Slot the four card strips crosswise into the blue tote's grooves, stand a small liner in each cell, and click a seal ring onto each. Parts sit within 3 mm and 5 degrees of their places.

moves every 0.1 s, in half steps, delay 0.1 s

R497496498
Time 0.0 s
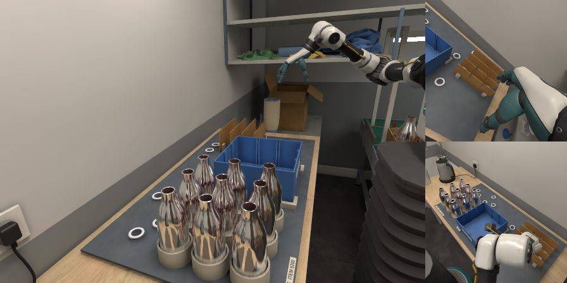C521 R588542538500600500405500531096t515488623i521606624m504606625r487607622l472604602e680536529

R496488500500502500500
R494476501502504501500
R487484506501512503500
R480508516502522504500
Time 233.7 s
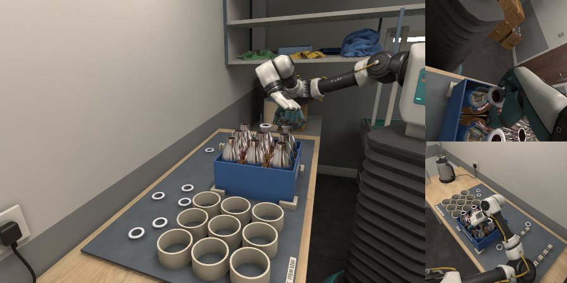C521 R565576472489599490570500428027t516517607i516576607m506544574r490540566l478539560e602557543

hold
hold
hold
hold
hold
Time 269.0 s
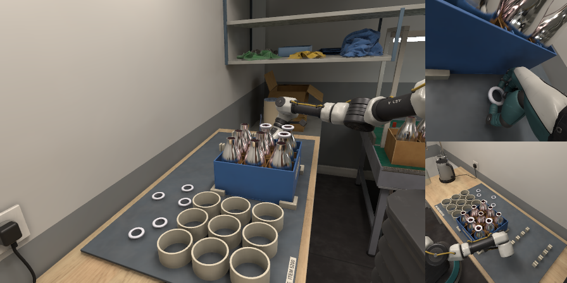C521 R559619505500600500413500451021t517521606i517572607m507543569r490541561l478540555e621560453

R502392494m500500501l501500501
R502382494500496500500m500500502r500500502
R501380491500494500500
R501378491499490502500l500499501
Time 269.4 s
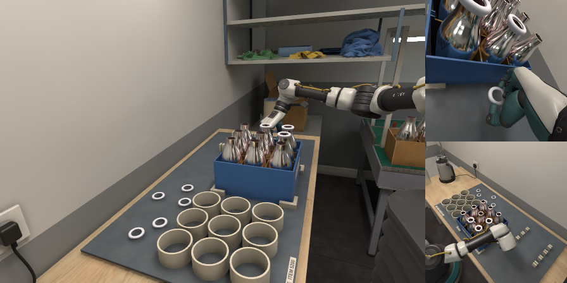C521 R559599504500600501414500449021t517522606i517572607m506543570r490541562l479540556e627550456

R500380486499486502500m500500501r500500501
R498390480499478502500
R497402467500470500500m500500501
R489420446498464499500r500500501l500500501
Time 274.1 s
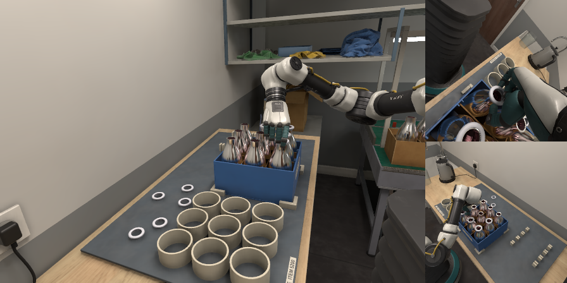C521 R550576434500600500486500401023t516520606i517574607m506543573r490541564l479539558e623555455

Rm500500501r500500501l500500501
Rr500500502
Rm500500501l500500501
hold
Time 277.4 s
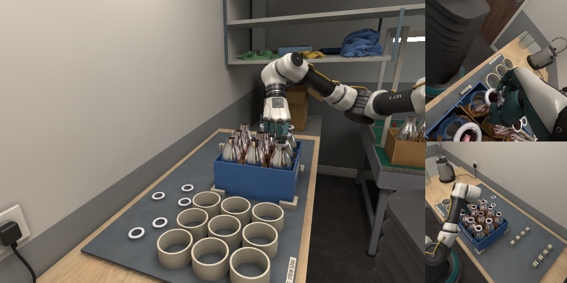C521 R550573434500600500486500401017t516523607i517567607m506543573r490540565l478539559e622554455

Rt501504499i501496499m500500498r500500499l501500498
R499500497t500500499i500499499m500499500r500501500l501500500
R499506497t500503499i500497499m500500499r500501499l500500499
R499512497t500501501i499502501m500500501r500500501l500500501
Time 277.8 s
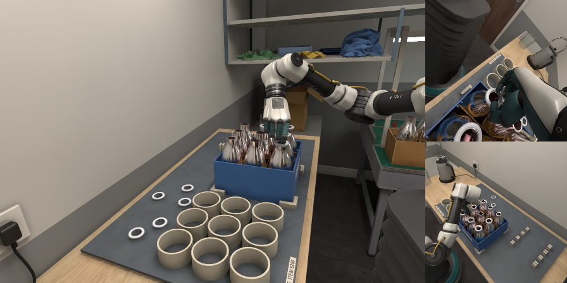C521 R550574434500600500486500401012t517527606i518564607m506544573r490540565l479539559e623554455

R499516497i500502501
R498520499t501500501
R497526501
R496530502t501499502i499502503
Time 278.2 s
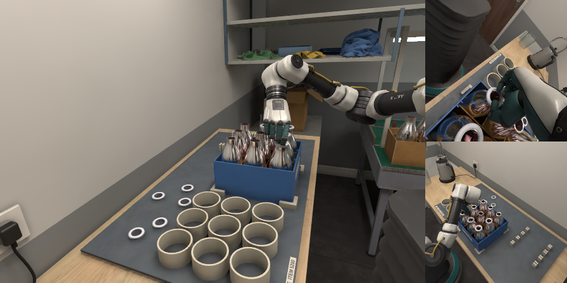C521 R550575433500600500486500401010t517529605i518565606m507543574r490540566l479539560e623555455

R496500500500500500500i499502503
R496498500t501501502i500499502m500500499r500500499l500500499
Rt501504500i500497500m500500497r500500497l500500497
Rt501506498i501495498l501500497
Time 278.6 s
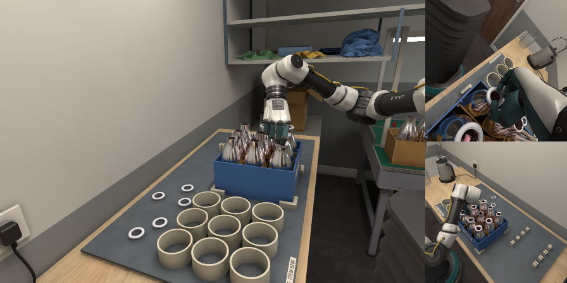C521 R550575434499600500486500401011t517529606i518566607m507544574r490540566l479539559e623555455

Rm500500497r500500497
Rt500502500i500498501m500500497r500500497l501501497
Rt499494502i498505503m500500502r500500502l500500502
Ri498507504m500499504r500500502l500500503
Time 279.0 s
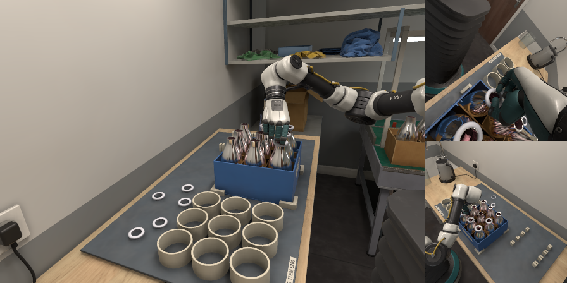C521 R549575434499600500486500401003t518534604i519561605m507544570r490540562l479539556e623555455

R501494498i499508504l500500504
R502488497501500498500t500496501i499507504m500500502r500500502l500500502
R502482494499500497500
R500480493i499501500
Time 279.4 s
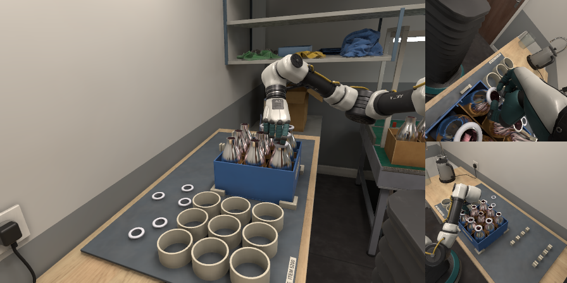C521 R550574434500600500486500401012t517528606i517568609m507543574r490540565l479539559e623554455

Rt500501500i500497499
R500492496t500501500
Ri501497499
hold
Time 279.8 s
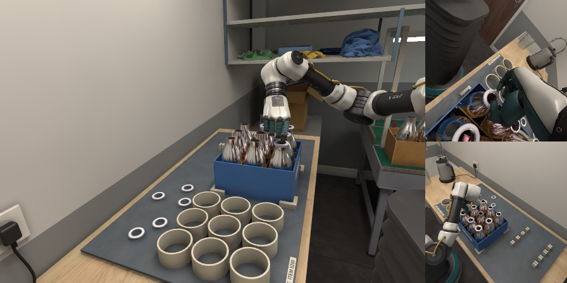C521 R550572433501600500486500401012t517528606i517567609m507543574r490540566l479539560e622554455

hold
hold
R489480498499504502500
R474460500496510502500
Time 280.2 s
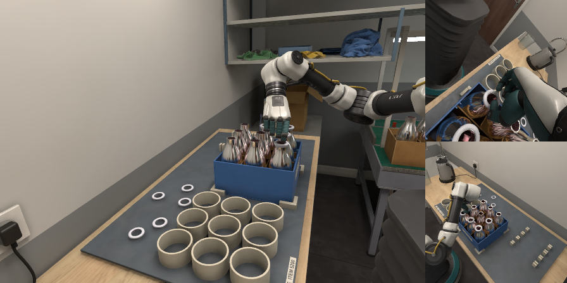C521 R550572433501600500486500401011t517528606i518566608m507543574r490540566l479539560e622554455

R446448506491520504500
R421450509485530505500
R404454510483536508500
R398458508485538509500
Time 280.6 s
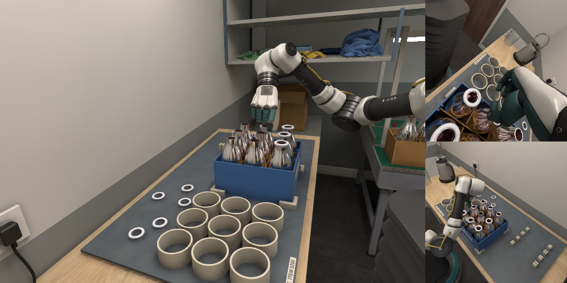C521 R538563435497600493472492404011t517528606i518566608m507543574r490540566l479539560e611558452

R393456508487538509500
R391454504488536507500
R388452500491534506500
R387452495494532506500
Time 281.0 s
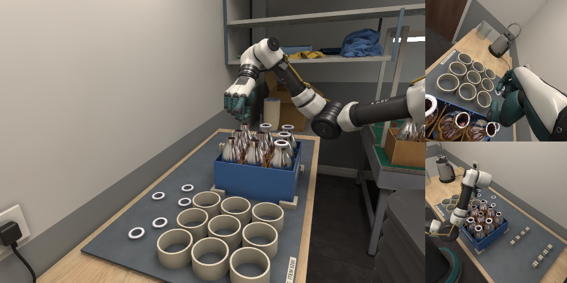C521 R517555436490598485450482415011t517528606i518566608m507543574r490540566l479539560e591561444

R388452486498532503500
R391456474500532500500
R397462453505532496500
R404472434507530493500
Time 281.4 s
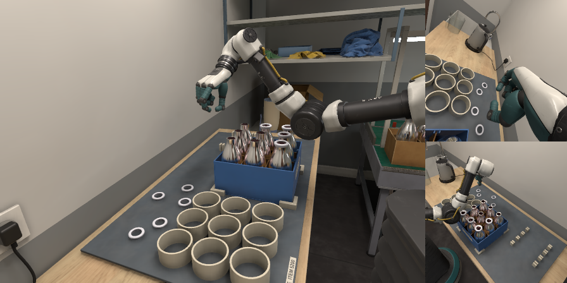C521 R495547433486598484434479428011t517528606i518566608m507543574r490540566l479539560e571555431

R414486415509530489500
R428500409510528488500
R449516427511520490500
R471524453509512494500
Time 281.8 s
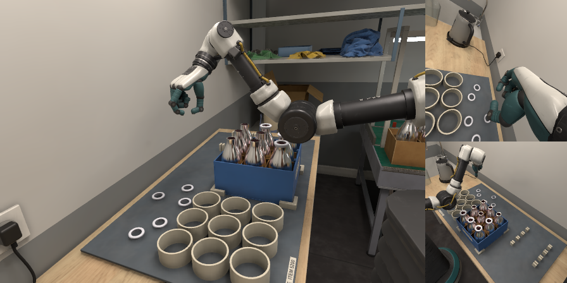C521 R479545418492599492420488441011t517528606i518566608m507543574r490540566l479539560e556550412

R488520481
hold
hold
R502498497
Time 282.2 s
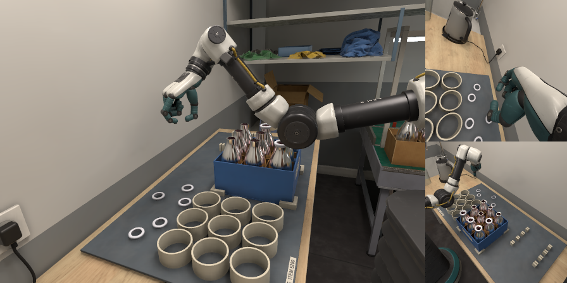C521 R476549414494600495418492444011t517528606i518566608m507543574r490540566l479539560e553551405

hold
R502502494
R500516496e501518503
R502534497e500538504
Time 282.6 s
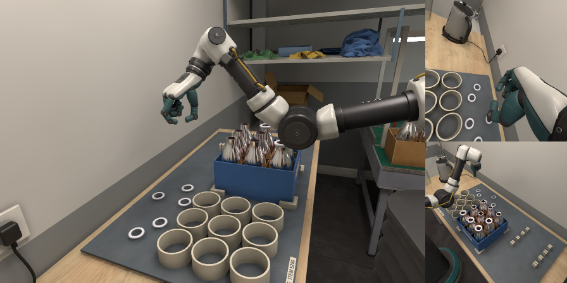C521 R476549414494600495418492444011t517528606i518566608m507543574r490540566l479539560e553552405

R501552498e500554504
R501550498e498554506
R501542498e497548505
R504528498e494542506
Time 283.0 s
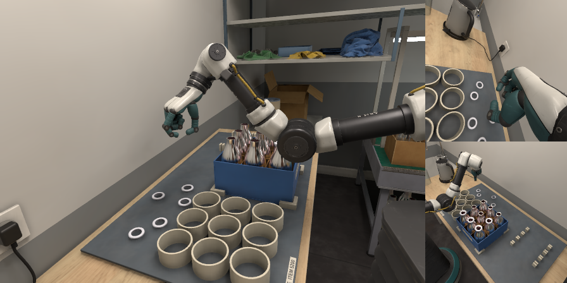C521 R476560414494600495418492443011t517528606i518566608m507543574r490540566l479539560e553561405

R505510496e492526505
hold
hold
hold
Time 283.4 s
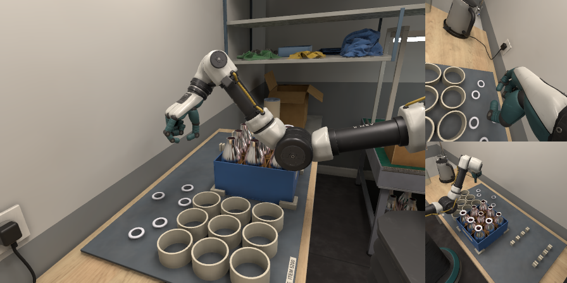C521 R476562414493600495418492444011t517528606i518566608m507543574r490540566l479539560e552567405

hold
hold
R496492495500504500500t499490501i498511500
R489492491501508498500t498486502i498514501
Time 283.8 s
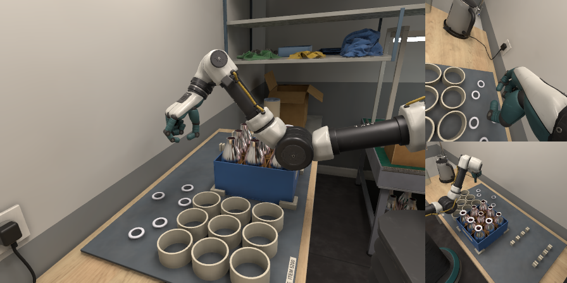C521 R476562414494600495418492444012t517528606i518566608m507543574r490540566l479539560e552566405

R475520484501516498500i498511501
R463558476502524497500
R453590473503530495500
R451598473503530495500
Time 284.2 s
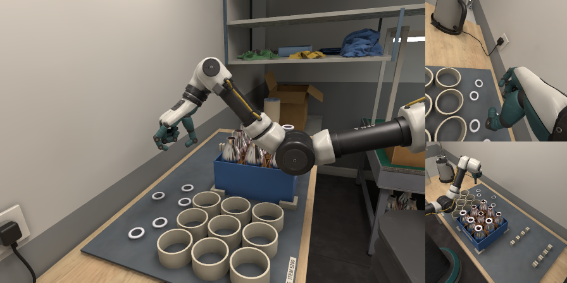C521 R471569411495600496411494454031t516515608i516579609m507543574r490540566l479539560e551568401

R452604474503530495500
R456606477504530498500
R458608476504530498500
R460608477502528497500
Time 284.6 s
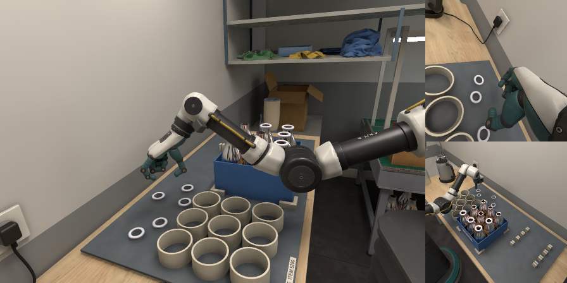C521 R461589407498600498404497473032t515514608i515579609m507543574r490540566l479539560e551575391

R466608479502522497500
R473606483502518497500
R483588489
R493562496502506501500
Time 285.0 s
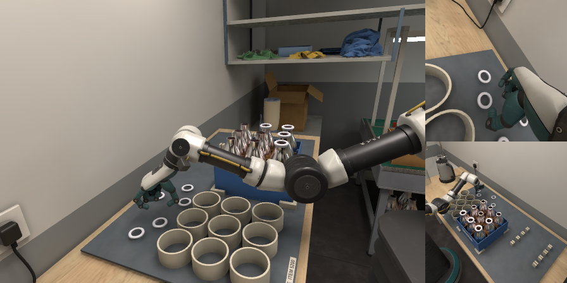C521 R455611403501600499401501486032t515514608i515579609m507543574r490540566l479539560e552578385

R501532498
R502510497
hold
R502496497
hold
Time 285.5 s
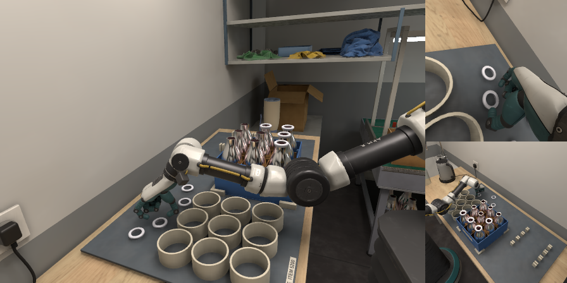C521 R454617403500600500401500488032t515514608i515579609m507543574r490540566l479539560e553580384

R503506499
R504520500
R506532502
R506532499
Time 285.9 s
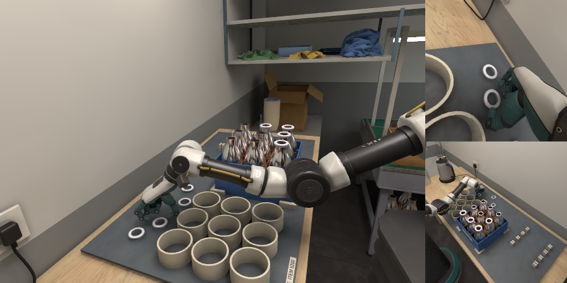C521 R455620404500600500401500488032t515514608i515579609m507543574r490540566l479539560e553580384

R504524498
hold
hold
hold
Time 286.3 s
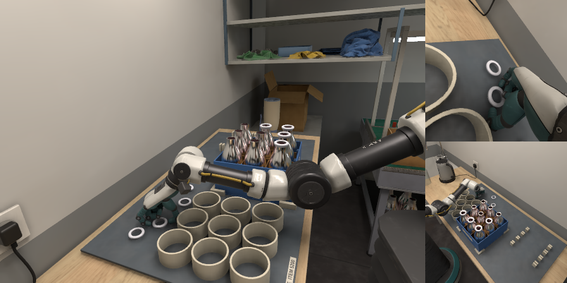C521 R455623404500600500401500488032t515514608i516579609m507543574r490540566l479539560e554582385

Rt501505499i501495499
Rt501505498
Rt500501500i500499500
Rt500503499i500497499m500501498r500501498l500500498
Rm500500497r500500497l500500497
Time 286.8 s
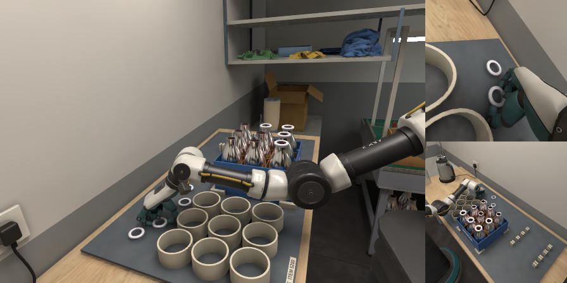C521 R455624404500600500401500488026t516518607i516575608m507543574r490540566l479539560e554582385

Rm500500497
Rm500500497r500500497l500500498
Rt500502500l500501498
Ri500499500m500500498
Rr499501499
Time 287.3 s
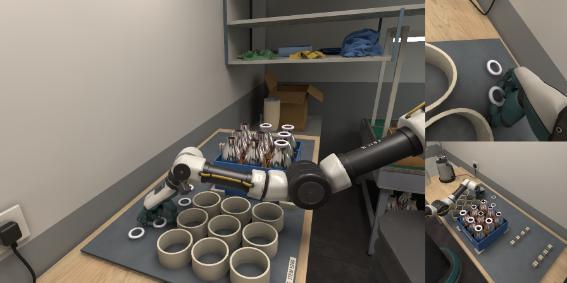C521 R455624404500600500401500488023t516521606i517573607m507544570r490540562l478539556e554582385

Rt501501500i500498500
hold
Rm500500501r500500501
Rl501500501
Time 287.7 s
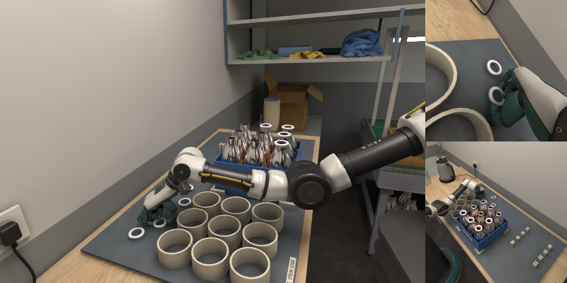C521 R455624404500600500401500488021t517522606i517572607m507543569r490541561l478540555e554582385

Rm500500502r500500502
hold
Rl500499501
Rm500500501r500500501
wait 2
R504488498m500500501r500500501l501500501
R504476498
R508452498
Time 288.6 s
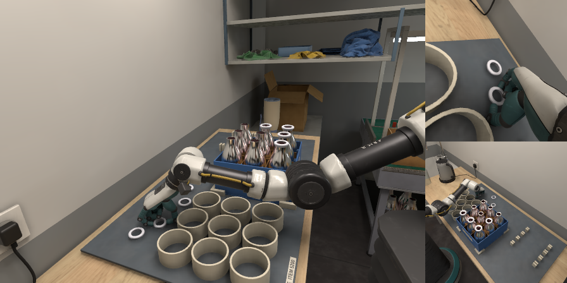C521 R455624404500600500401500488020t517522606i517572607m507543571r490541564l479539557e554582384

R514430500
R533408504501500503500
R554400508500502504500
R580408513501502506500
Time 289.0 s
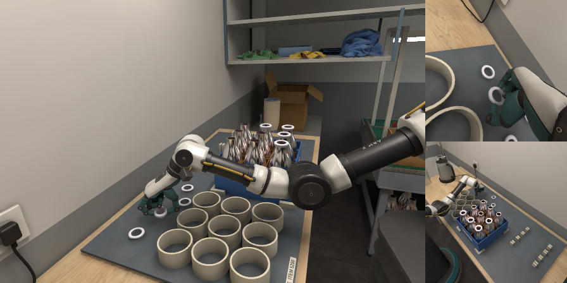C521 R458612404499600500401499488020t517522606i517572607m507543572r490541564l479539558e555583384

R596420516501502506500
R607434518500502504500
R610442520500504504500
R614446525500504504500
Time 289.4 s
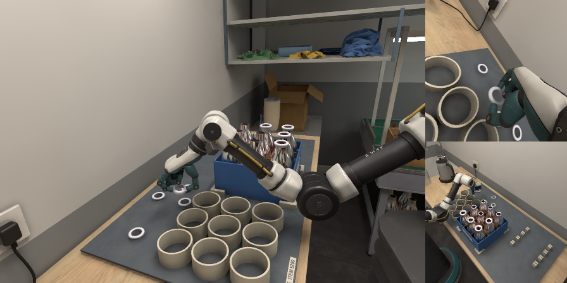C521 R474596407495600501401495490020t517522606i517572607m507543572r490541564l479539558e561592386

R611448530500502504500
R608448538501502503500
R606448546499502502500
R600448554
